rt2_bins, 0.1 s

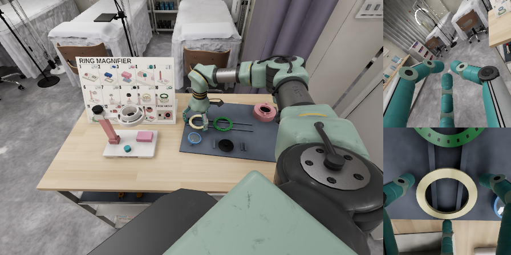R 491 -437 826, 0 0 -100, -24 97 0, 103, tips 0 -60 147, 51 29 147, -52 30 147. L 256 474 1122, 96 -27 -10, -28 -94 -18, 12, tips 0 14 147, 12 -7 146, -13 -7 146. Base. Head -40 49. Camera 83 -50 1419, 50 -42 -75, -64 -77 0

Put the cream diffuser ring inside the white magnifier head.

0 128 128 128 128 128 128 110 128 131 128 125 126 128 131 126 128 128 128 128 128 128 128 233 128 128 128 128 128 128 128 128 128 128 128 128 128 128
